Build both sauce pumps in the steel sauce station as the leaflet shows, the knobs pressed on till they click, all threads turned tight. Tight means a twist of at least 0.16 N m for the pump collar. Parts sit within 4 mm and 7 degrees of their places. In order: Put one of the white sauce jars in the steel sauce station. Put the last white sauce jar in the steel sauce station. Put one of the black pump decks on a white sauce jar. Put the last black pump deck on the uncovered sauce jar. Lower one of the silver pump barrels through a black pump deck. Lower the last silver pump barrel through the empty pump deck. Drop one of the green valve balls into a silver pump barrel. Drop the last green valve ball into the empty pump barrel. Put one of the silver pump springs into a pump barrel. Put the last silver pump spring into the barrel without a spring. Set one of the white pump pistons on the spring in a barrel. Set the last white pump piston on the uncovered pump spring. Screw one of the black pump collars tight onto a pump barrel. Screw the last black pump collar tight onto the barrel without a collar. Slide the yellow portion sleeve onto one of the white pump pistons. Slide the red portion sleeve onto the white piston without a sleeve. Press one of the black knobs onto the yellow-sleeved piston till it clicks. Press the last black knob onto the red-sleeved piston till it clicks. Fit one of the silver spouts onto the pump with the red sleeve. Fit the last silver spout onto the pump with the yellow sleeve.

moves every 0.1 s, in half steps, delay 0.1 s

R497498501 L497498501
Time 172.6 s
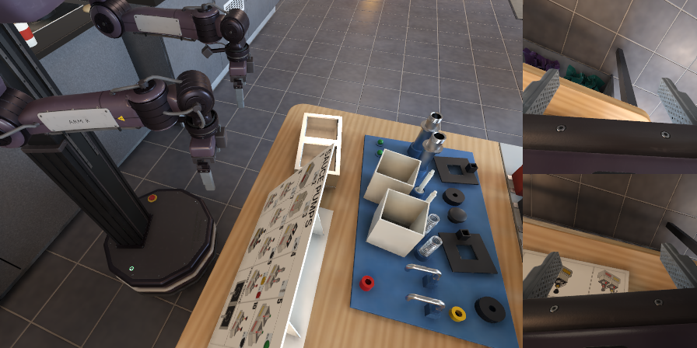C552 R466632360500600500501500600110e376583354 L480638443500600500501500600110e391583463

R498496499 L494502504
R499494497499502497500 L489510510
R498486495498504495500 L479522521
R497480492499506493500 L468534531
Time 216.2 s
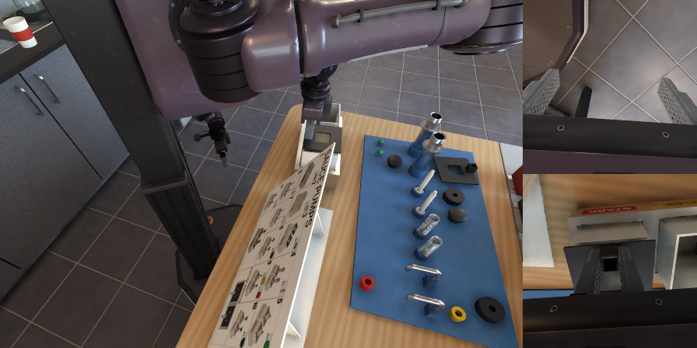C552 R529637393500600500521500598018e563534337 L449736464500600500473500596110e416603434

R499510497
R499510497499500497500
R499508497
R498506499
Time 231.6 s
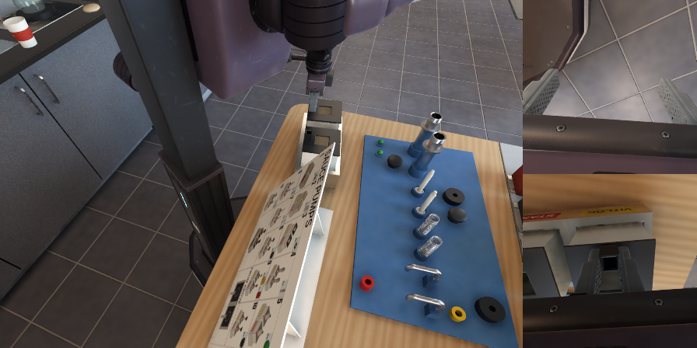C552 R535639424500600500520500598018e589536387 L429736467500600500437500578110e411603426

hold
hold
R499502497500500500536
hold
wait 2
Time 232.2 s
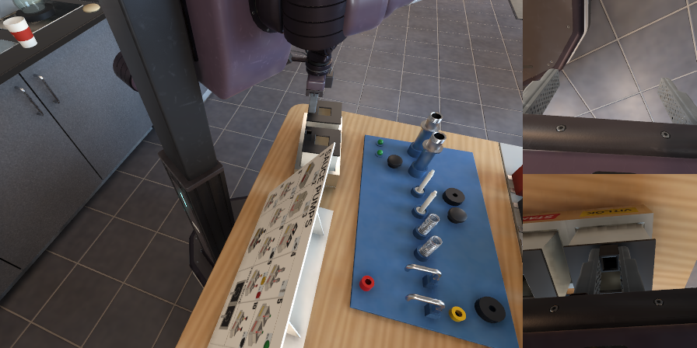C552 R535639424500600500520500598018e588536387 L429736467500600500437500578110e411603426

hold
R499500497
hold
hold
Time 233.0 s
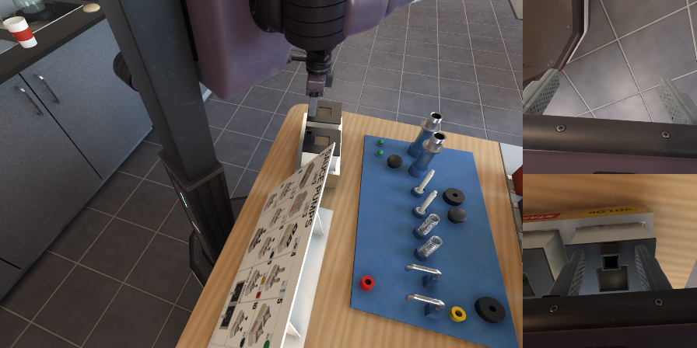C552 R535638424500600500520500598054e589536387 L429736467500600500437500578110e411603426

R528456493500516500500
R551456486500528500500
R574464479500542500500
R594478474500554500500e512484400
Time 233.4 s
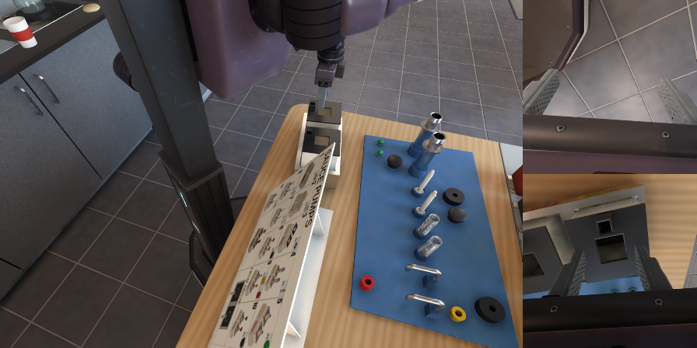C552 R546628422500600500541500591054e592530373 L429736467500600500437500578110e411603426

R608490471500560500500e506492399
R613496471500562500500
R613498471500564500500
R613500471501564498500
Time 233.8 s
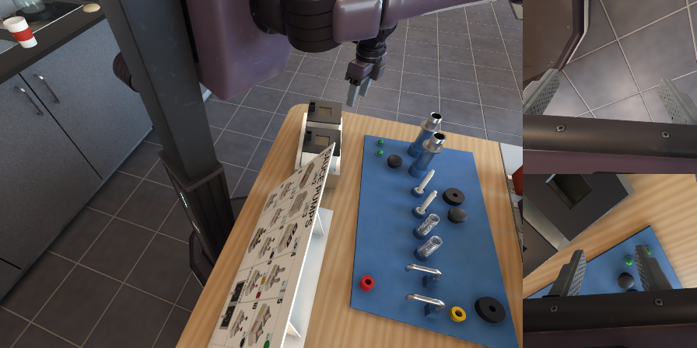C552 R571627416499600500578500562054e592530352 L429736466500600500437500578110e411603426

R613498471501564498500
R613498471500564500500
R613498471498564499500
R612500473498564499500e498502490
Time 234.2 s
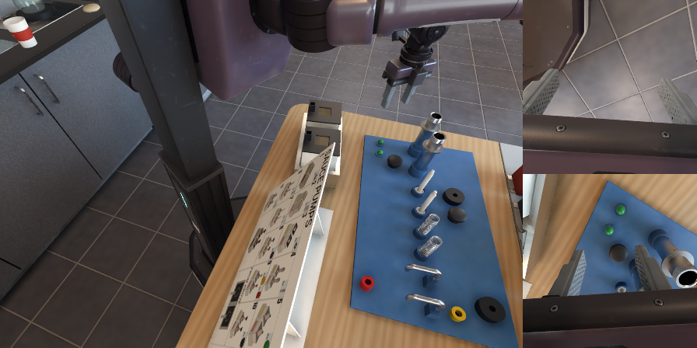C552 R596627410499600500598501518054e591532342 L429736467500600500437500578110e411603426

R604498476501560498500e499500497
R590498478501552498500e501502503
R568498481501540498500
R545498488499526497500
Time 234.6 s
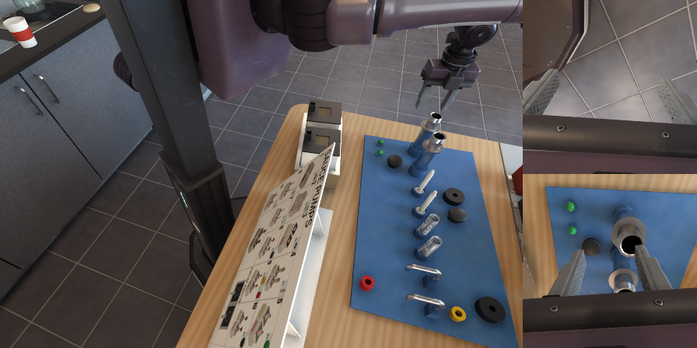C552 R617627406499600501598501478054e591532342 L429736467500600500437500578110e411603426

R525498494498516499500
hold
R500498500
hold
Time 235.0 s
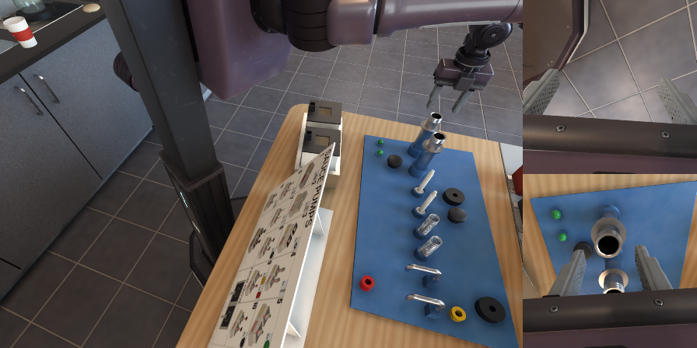C552 R620627405499600500596501471054e591533343 L429736467500600500437500578110e411603426

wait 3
R497498501
R495498502
hold
hold
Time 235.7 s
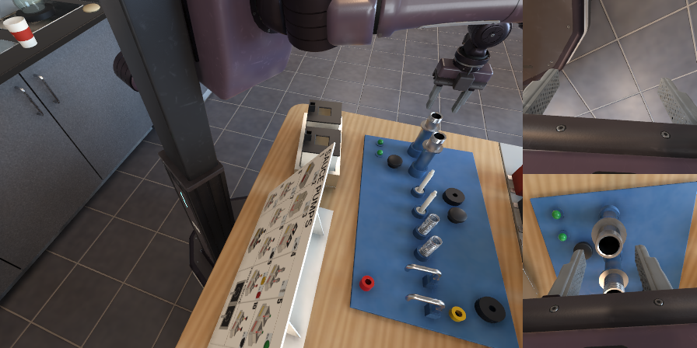C552 R620627406500600500596500471054e591533343 L429736467500600500437500578110e411603426

R498498499
hold
R498506499
R496518498
R496532500
R496540500
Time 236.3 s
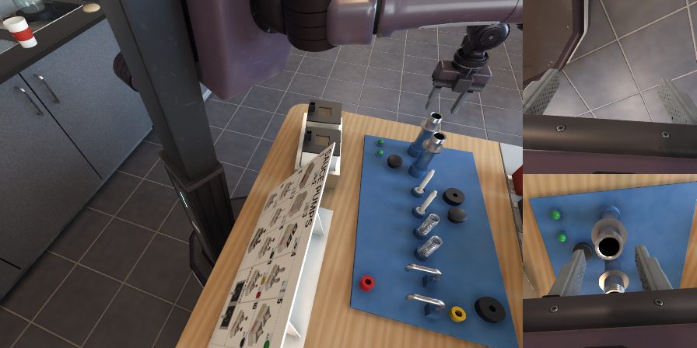C552 R620630405500600500596500471054e591534344 L429736467500600500437500578110e411603426

R498540499
R498534499501500498500
R497526501
R496518500
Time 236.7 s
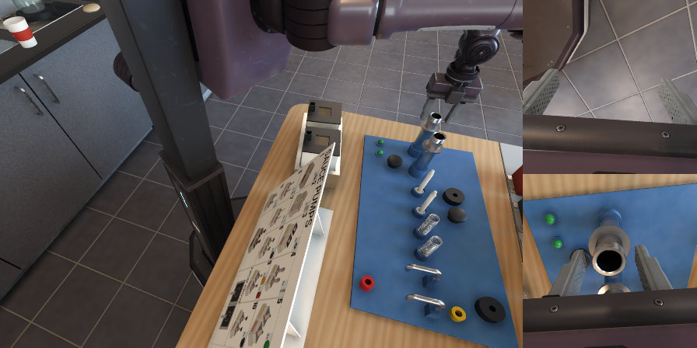C552 R620639405500600500596500471054e592537345 L429736467500600500437500578110e411603426

R497508501
hold
R498498499
hold
R498498499500500500475
hold
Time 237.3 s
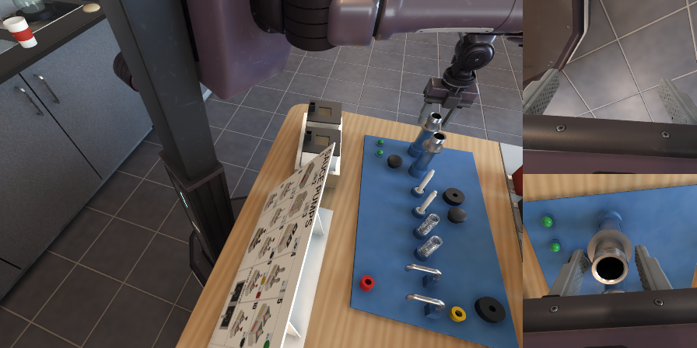C552 R620641405500600500596500471054e592538346 L429736467500600500437500578110e411603426

hold
hold
hold
hold
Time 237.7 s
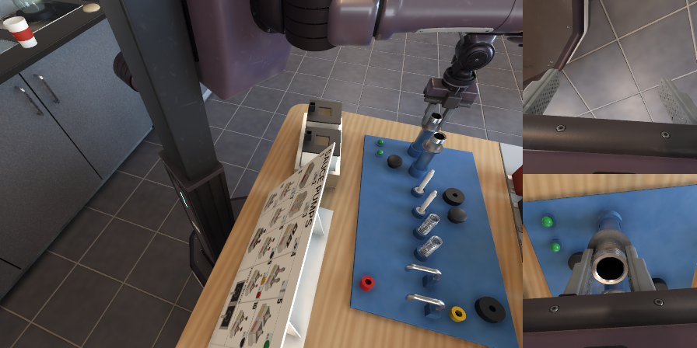C552 R620641405500600500596500471033e592538346 L429736467500600500437500578110e411603426

hold
R498492499500500500496
R498484499
R497466501
R496452500
R491434500500504500500
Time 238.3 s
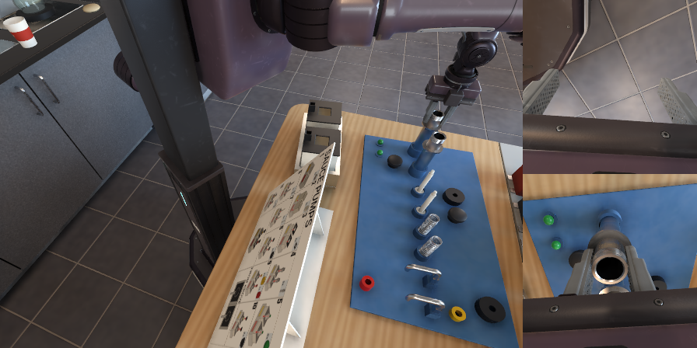C552 R620636405500600500596500472033e591536344 L429736467500600500437500578110e411603426

R483424503500508500500e493470486
R464418510500518500500e492464485
R443420513500530500500e490458489
R421420518500544500500e487450490
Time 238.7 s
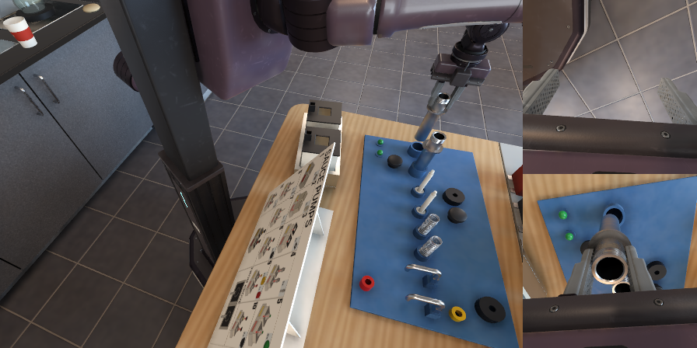C552 R615620407500600500592500462033e590528340 L429736467500600500437500578110e411603426

R402420525500556500500e487444500
R391426526500560500500e485442508
R388434527499562502500e484440515
R386450526499564502500e486446524
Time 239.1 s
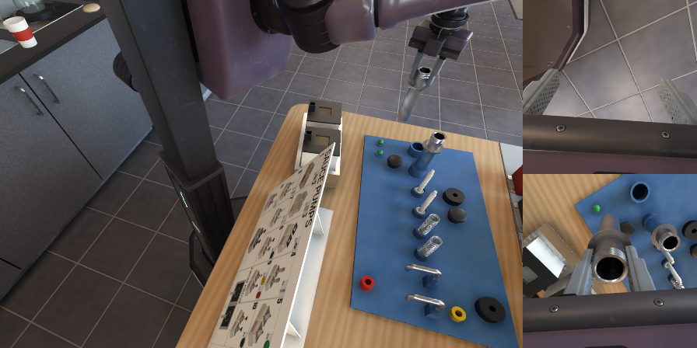C552 R593604411501600501569500427033e586516341 L429736467500600500437500578110e411603426

R388466527500564500500e489452532
R388482527500564500500e491456542
R386492526501562503500e494468550
R388498527501560503500e499480559
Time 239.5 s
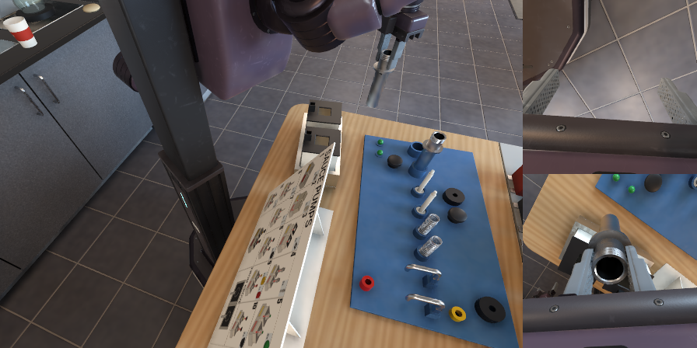C552 R569597417501600500527500404033e584507349 L429736467500600500437500578110e411603426

R395500526501558503500e500484566
R413500521501548503500
R433502515499536502500
R457512511500524500500
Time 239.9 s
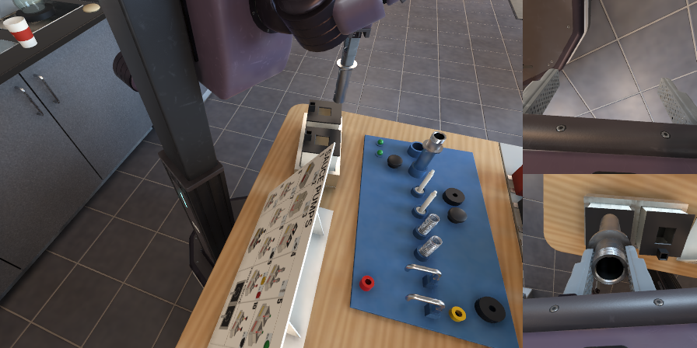C552 R549598421500600500488500401033e583504362 L429736467500600500437500578110e411603426

R478526505502512501500
R491530500
R497526496
R499514497
